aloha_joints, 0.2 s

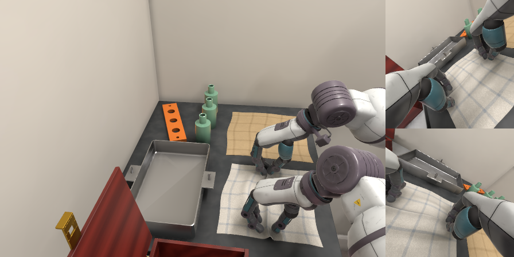R joints 19 22 -17 115 4 -80 32, 607 -201 19, 0 1 -100, 99 -15 0, 0, tips 23 58 149, 30 74 153, 6 71 152. L joints 37 24 -52 112 7 -81 49, 584 -14 21, 0 0 -100, -99 13 0, 18, tips 21 -47 153, 30 -91 155, 6 -80 154. Torso joints 540. Base. Camera 590 493 622, 27 -78 -57, -95 -30 -3
[0.648, 0.423, -0.910, 1.958, 0.115, -1.416, 0.858, 0.15, 0.021, -0.047, 0.153, 0.030, -0.091, 0.155, 0.006, -0.080, 0.154, 0.327, 0.376, -0.302, 2.002, 0.075, -1.404, 0.561, 0.00, 0.023, 0.058, 0.149, 0.030, 0.074, 0.153, 0.006, 0.071, 0.152, 0.540, 0.000, 0.000, 0.000]

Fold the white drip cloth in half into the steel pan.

[0.650, 0.422, -0.911, 1.952, 0.119, -1.418, 0.855, 0.09, 0.022, -0.054, 0.153, 0.030, -0.090, 0.155, 0.006, -0.080, 0.154, 0.329, 0.375, -0.303, 1.998, 0.075, -1.405, 0.560, 0.00, 0.025, 0.075, 0.142, 0.029, 0.058, 0.147, 0.006, 0.067, 0.151, 0.539, 0.000, 0.000, 0.000]
